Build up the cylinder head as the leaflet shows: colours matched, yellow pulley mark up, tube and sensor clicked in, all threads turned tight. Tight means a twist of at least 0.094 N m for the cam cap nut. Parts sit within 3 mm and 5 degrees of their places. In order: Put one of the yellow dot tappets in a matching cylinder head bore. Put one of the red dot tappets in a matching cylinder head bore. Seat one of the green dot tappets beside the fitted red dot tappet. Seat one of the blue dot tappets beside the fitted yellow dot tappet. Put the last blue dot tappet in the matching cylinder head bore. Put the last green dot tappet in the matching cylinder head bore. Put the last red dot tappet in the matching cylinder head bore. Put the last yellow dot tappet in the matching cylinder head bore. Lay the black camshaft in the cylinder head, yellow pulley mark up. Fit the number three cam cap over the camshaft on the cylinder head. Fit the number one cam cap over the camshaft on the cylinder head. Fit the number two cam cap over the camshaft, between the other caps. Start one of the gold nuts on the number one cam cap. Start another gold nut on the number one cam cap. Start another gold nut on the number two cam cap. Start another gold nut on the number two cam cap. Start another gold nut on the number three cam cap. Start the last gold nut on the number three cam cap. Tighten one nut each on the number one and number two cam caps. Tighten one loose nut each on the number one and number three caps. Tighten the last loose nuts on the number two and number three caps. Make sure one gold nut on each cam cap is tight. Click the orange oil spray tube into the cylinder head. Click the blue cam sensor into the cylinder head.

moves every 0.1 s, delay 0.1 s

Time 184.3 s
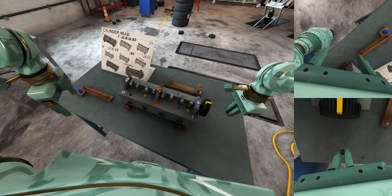C553 R592601301501600502511498599012e634532243 L426584301500600500481500598092e366536261

R458464507500492501500
R454473507500491500500
R450485507500490500500
R451497508500491500500e473487538
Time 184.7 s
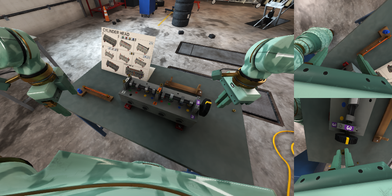C553 R573588304501600502498498600012e628523255 L426584301500600500481500598092e365536261

R457507507500492501500e474493534
R473513505500495501500e483502523
R488514502
R498510500
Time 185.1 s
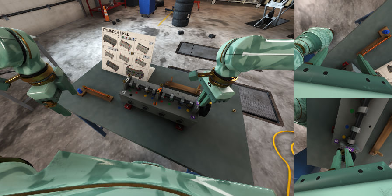C553 R558591307501600501488499599012e618520268 L426584301500600500481500598092e366536261

hold
hold
hold
hold
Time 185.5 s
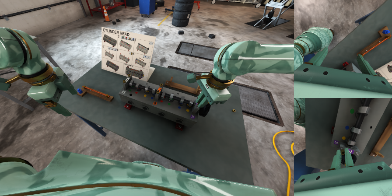C553 R558592307500600502489498599012e618522269 L426584301500600500481500598092e366536261

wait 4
R500503499
R500507498500499500500
R500508498
R500506499
